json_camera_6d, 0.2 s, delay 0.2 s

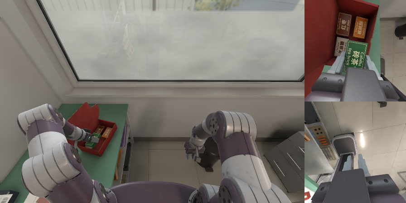R 230 330 720, -2 80 60, 100 1 1, 20. L -403 256 812, 13 46 88, 97 15 -22, 59. Base. Camera 875, 0 -72 -69
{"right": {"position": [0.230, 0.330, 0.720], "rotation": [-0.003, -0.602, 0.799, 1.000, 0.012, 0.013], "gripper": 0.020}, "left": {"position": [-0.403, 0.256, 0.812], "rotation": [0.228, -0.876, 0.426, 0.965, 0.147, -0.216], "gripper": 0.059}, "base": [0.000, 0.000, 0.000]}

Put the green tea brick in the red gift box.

{"right": {"position": [0.230, 0.330, 0.720], "rotation": [-0.003, -0.603, 0.798, 1.000, 0.012, 0.013], "gripper": 0.020}, "left": {"position": [-0.393, 0.256, 0.827], "rotation": [0.226, -0.888, 0.401, 0.964, 0.146, -0.221], "gripper": 0.052}, "base": [0.000, 0.000, 0.000]}
